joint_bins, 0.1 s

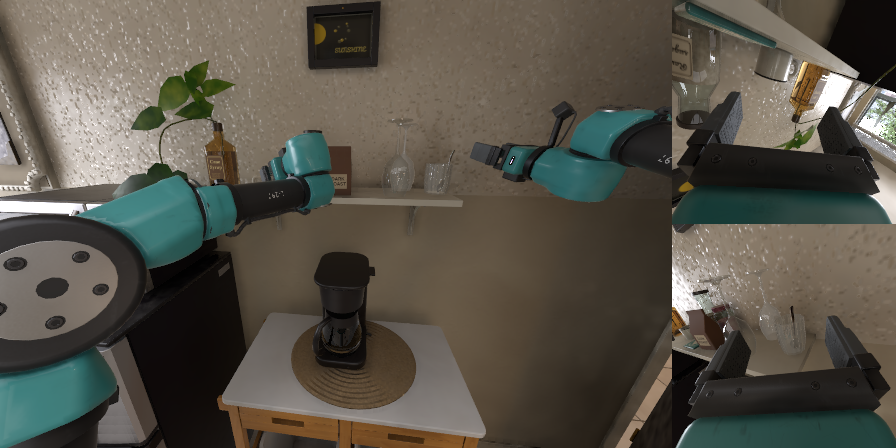R joints -3 12 62 65 26 101, 687 -316 1547, 89 39 22, 41 -91 0, 94. L joints -27 21 80 -91 67 -89, 688 230 1485, 76 59 -28, -63 77 -12, 94. Camera 63 10 1546, 95 10 -31, 11 -99 0

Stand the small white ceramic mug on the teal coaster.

128 128 128 128 128 128 254 131 130 125 123 123 122 255
